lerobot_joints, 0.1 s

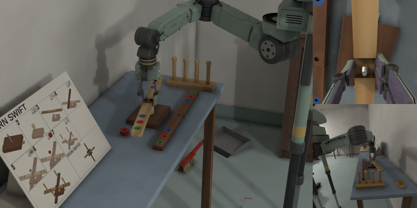R joints 30 102 -92 110 -79 84 -25, 651 199 73, 0 0 -100, 97 25 0, 36. Torso joints 618. Base. Camera -57 1765 898, 36 -82 -44, -92 -39 -1
{"j1.pos": 30.0, "j2.pos": 102.3, "j3.pos": -92.4, "j4.pos": 109.7, "j5.pos": -78.9, "j6.pos": 83.8, "j7.pos": -25.3, "grip.pos": 30, "t1.pos": 618.0, "forward.pos": 0.0, "left.pos": 0.0, "turn_left.pos": 0.0}

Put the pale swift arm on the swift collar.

{"j1.pos": 30.1, "j2.pos": 102.4, "j3.pos": -92.3, "j4.pos": 110.0, "j5.pos": -79.3, "j6.pos": 83.5, "j7.pos": -25.2, "grip.pos": 43, "t1.pos": 618.0, "forward.pos": -0.1, "left.pos": -0.2, "turn_left.pos": 0.0}
